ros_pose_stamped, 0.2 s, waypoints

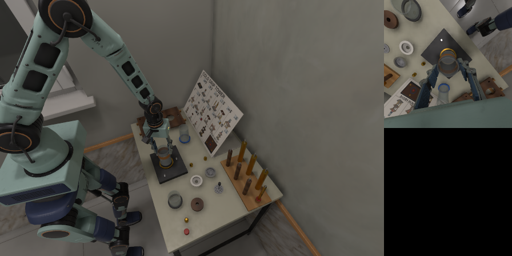R 396 86 145, 0 0 -100, -94 34 0, 58. Base. Camera 437 -462 874, 13 66 -74, 97 -23 -4
pose: {position: {x: 0.3959, y: 0.0859, z: 0.1454}, orientation: {x: 0.575, y: -0.818, z: 0.002, w: 0.001}}
gripper: {position: 0.0576}
base: {forward: 0.0000, left: 0.0000, turn_left: 0.000}

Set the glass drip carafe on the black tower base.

pose: {position: {x: 0.3959, y: 0.0869, z: 0.1384}, orientation: {x: 0.575, y: -0.818, z: 0.002, w: 0.001}}
gripper: {position: 0.0483}
